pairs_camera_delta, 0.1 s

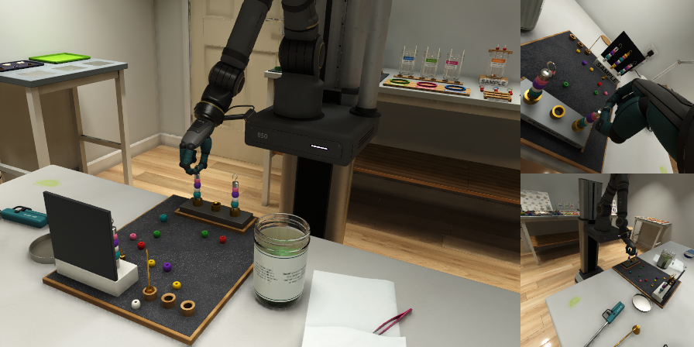R -137 2 884, -9 94 32, -55 22 -81, 0, tips 16 32 89, 17 44 90, 6 37 55. Base. Camera 1201, 4 -92 -40

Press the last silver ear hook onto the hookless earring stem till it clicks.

position x=+0 y=+12 z=+7 rotation rx=+0.5 ry=+0.1 rz=-0.1 grip=+1 thumb thumb_x=+0 thumb_y=+6 thumb_z=-2 index index_x=+0 index_y=-5 index_z=-2 middle middle_x=+0 middle_y=+1 middle_z=-2
